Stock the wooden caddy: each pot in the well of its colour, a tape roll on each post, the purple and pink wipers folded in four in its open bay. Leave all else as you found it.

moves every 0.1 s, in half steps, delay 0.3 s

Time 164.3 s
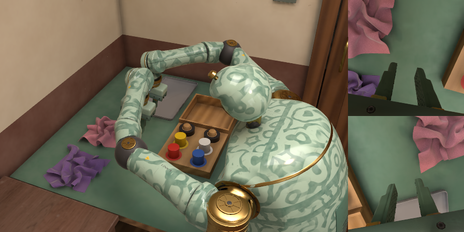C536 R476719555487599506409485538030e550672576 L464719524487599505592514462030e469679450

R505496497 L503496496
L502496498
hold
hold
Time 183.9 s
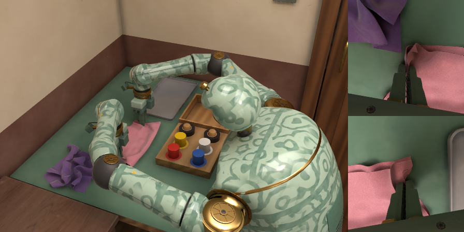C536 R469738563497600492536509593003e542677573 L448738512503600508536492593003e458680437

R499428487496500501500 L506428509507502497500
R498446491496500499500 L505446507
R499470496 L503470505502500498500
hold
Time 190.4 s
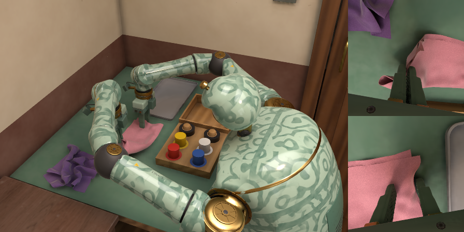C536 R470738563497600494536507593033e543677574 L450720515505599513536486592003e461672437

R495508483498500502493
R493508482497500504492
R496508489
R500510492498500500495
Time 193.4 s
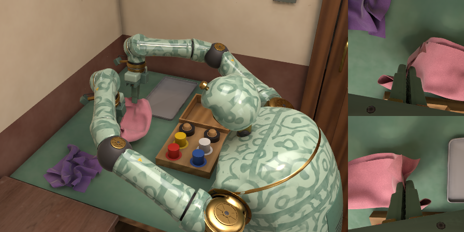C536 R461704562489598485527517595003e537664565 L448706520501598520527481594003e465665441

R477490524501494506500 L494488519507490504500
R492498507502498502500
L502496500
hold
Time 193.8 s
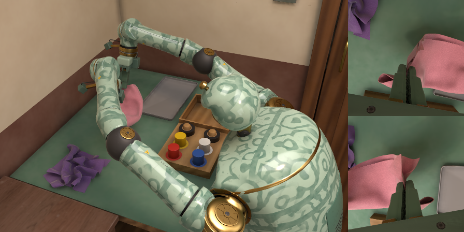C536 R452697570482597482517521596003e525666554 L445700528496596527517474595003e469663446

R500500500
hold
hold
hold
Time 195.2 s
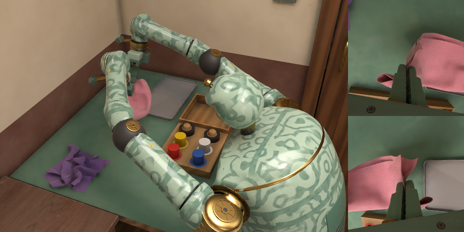C536 R466697581481597484525520595003e535666557 L456699539498596528525473593003e472663453

B489500446
R500498498 B492500461
B496499480
hold
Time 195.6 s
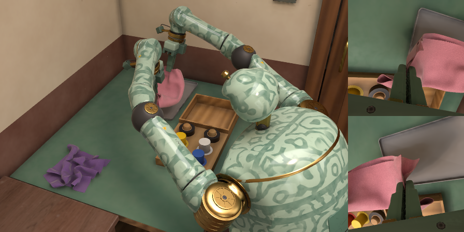C536 R503697600477597488543521588003e569666564 L485699562503596528543473586003e485663476

hold
hold
hold
hold
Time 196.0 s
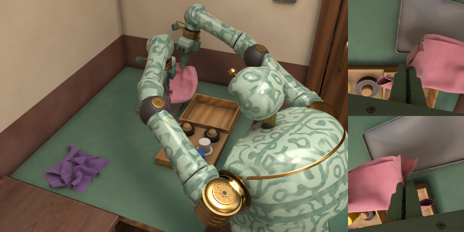C536 R510697603477597489547521586003e575666564 L490699565504596528546473585003e487663479

hold
hold
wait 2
R525502507502494502500 L533506499499494494500
R550506515505488505500e579520551 L564514499499490487500
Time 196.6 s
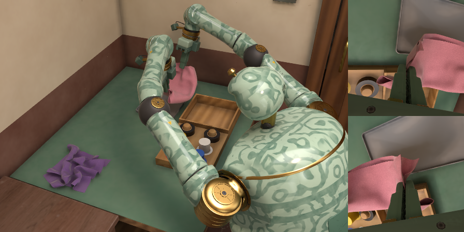C536 R510697603477597489547520586003e575666564 L490699565504596528546473585003e487663479

R569510510503488505500 L584522499497490487500
R572512499500490502500 L583526495498494489500
R571514484498494498500 L582530489
R570514476497496493500 L579532486
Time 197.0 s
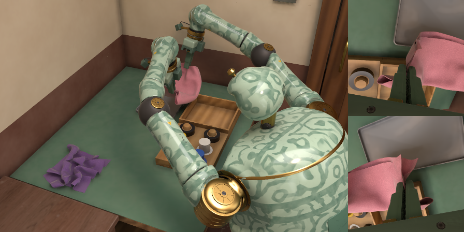C536 R518699605476597490541519589003e588669572 L501702565509596527540471587003e487664480

R571514474496498491500 L578534488
R569514474496498491500 L576534489
R562518476498498491500 L569540492498500500500
R551520480498498489500 L560546494
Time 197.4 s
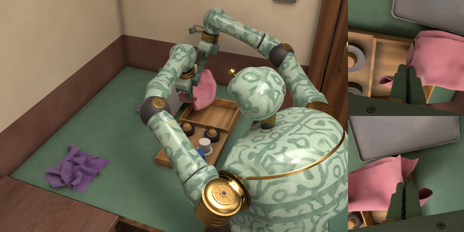C536 R530702602478597489539519590003e601672577 L515708564511595528538470588003e488664480

R538520485500498488500 L545548499
R527520489500498488500 L534548503
R520520490502498488500 L525548505
R516520493504500489500 L521550506
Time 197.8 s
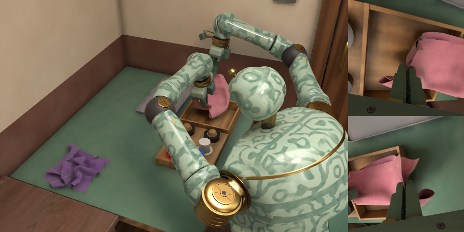C536 R543706598486598488539517591003e614674579 L530718563511596527538471588003e492667484

R513518495504500491500 L519550508e510522510
R511516494504500491500 L517546508
R507510497 L511526504
R502504498
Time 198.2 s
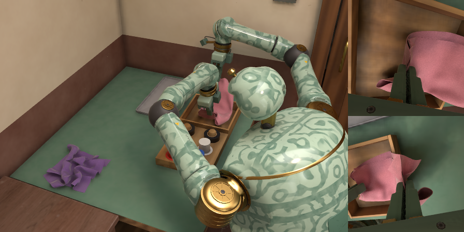C536 R546710596493599490539512591003e615674579 L534728564512596527538471588003e493671486

hold
L500500500
L500500500
hold
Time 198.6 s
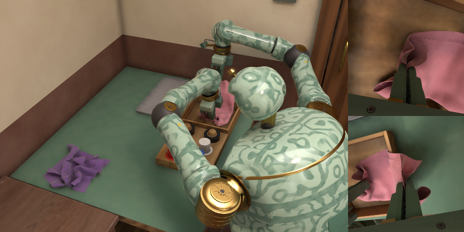C536 R547712596496599491539510591003e616675579 L536733565512596527538471588003e495674487

L500500498500500500519
hold
hold
hold
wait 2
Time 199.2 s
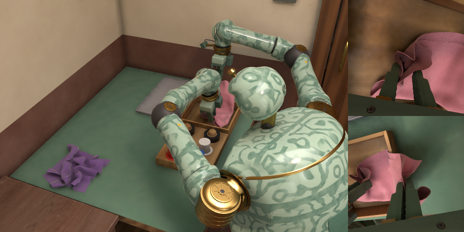C536 R547712596496599491539510591003e616675579 L536733565512596527538471588022e495674487

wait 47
L500496498
hold
hold
hold
hold
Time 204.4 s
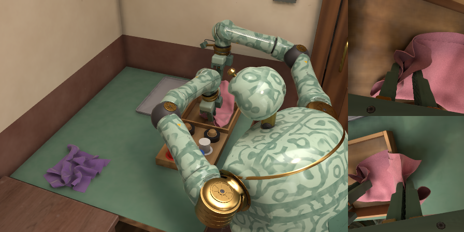C536 R547712596496599491539510591003e616675579 L536733565512596527538471588022e495674487

hold
L502498500
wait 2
L502500498
hold
L501496496
L492482480
L483464464
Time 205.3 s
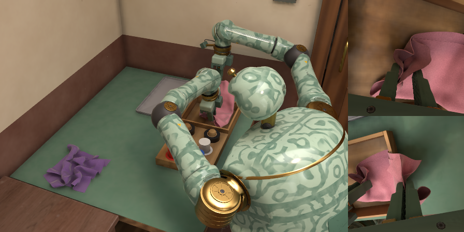C536 R547712596496599491539510591003e616675579 L536733565512596527538471588022e495674488

R499496494502498498500 L478436461502504500500
R498496489 L478418467500510502500
R493496482505500497500 L471428473499520506500
R489496475509502498500 L464452476496530509500
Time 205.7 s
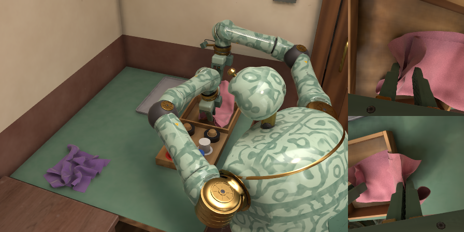C536 R547712596496599491539510591003e616675579 L534729562512596527538470588022e492671485

R486496470511500496500 L457468479496538509500
R486494469509500496500 L457470479498538510500
R488496469507500495500 L457470479498538510500
R488496469509500496500 L459470479498538512508
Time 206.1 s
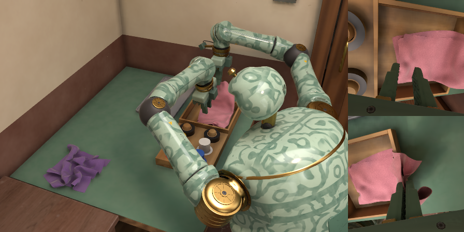C536 R546712593498600495539506592003e615673578 L528716556511596525550472582022e487664479

R488496471509500496500 L457474479498536512500
R488498471509500496500 L458480475498536510500
R488504471509500496500 L453488470498538510500
R488508469509500496500 L454494468496538509500
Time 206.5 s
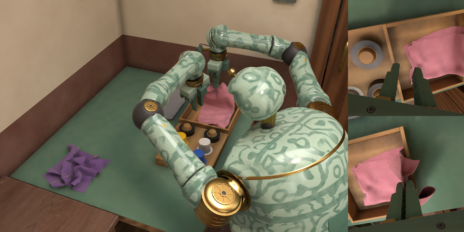C536 R543711587501600501539499592003e612671578 L519710552511597521573478565029e482664476

R490510471509500496500 L452498465498536512500
R490510471511500496500 L450500463498536512500
R490512471511500496500 L451500461498536512500
R490512471509500496500 L452500464496536509500
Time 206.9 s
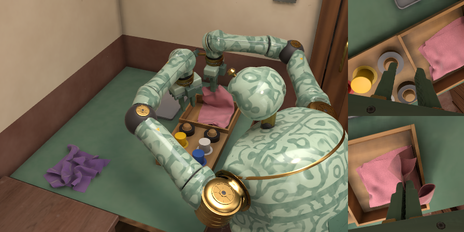C536 R540712580504600509539490592003e608668577 L509707545508598516590486541030e475665470

R490512471509500496500 L452502464498538510500
R490512471509500496500 L450502463498538510500
R491514474509500498500 L451506461498536512500
R491516476509500498500 L452510464496536511500
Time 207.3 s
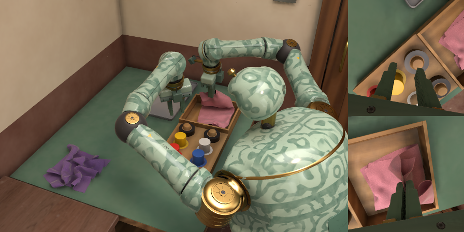C536 R537715575507598516539483591003e604667576 L499708537504599513599494516030e469668464

R492520478507500497500 L452516465498536512500
R492524478507500497500 L450522463498538510500
R494526480507500497500 L450528463498538510500
R494526480 L452528464498536510500
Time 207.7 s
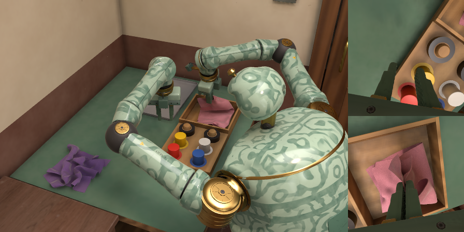C536 R535718570509597521538477589003e600666575 L490709531500599511600501493030e464670459

R494526480504500499500 L450528463498536512500
R492526480505500497500 L452528464498536512500
R492524480507500497500 L452528464498536512500
R493524482 L454528466498534510500
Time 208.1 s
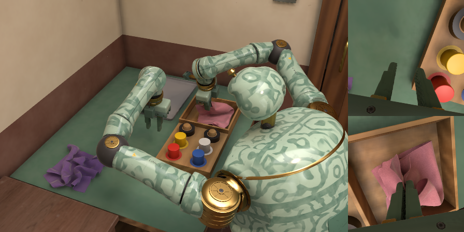C536 R533724566511596526538472588003e595667574 L478715522495599510593508463030e457678450

R495520485504500499500 L461522469496530507500
R497516487 L472516478497522505500
L484508487499512504500
hold
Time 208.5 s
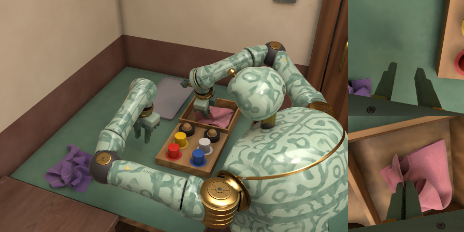C536 R532729562512595529538468587003e590668573 L468722515490599510579514441030e453686442

hold
hold
R502500498502500500519
hold
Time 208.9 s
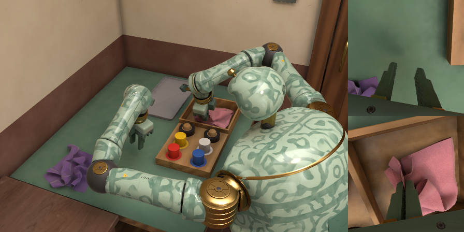C536 R531731561513594530537467587003e589669573 L465723512489599510574515434030e453687440

R500498500
hold
hold
hold
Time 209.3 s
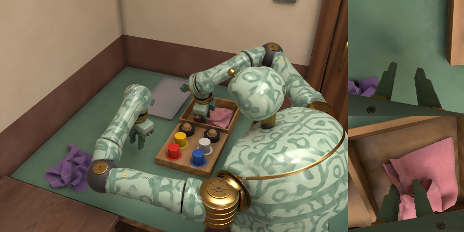C536 R531731561513594531537466587022e589669573 L465723512489599510574515435030e453687440

R500498498498500500500
R501498496496500501500
R499496494491500504500
R498496491489500504500
R498496491489500504500
